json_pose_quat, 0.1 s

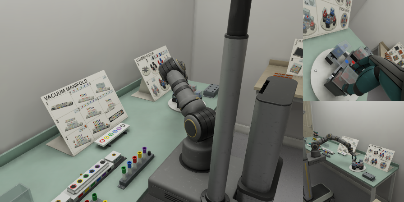R 375 -508 908, 2 1 -100, 2 -100 -1, 30, tips 13 17 105, 21 59 106, 5 60 105. Base. Camera -209 756 1523, 48 -76 -43, -85 -53 -1
{"arm": {"position": [0.375, -0.508, 0.908], "rotation": [0.007, -1.000, -0.008, -0.009], "gripper": 0.030, "thumb": [0.013, 0.017, 0.105], "index": [0.021, 0.059, 0.106], "middle": [0.005, 0.060, 0.105]}, "base": [0.000, 0.000, 0.000]}

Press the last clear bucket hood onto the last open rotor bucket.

{"arm": {"position": [0.375, -0.509, 0.904], "rotation": [0.010, -1.000, -0.004, -0.006], "gripper": 0.014, "thumb": [0.015, 0.043, 0.097], "index": [0.019, 0.045, 0.102], "middle": [0.005, 0.049, 0.101]}}
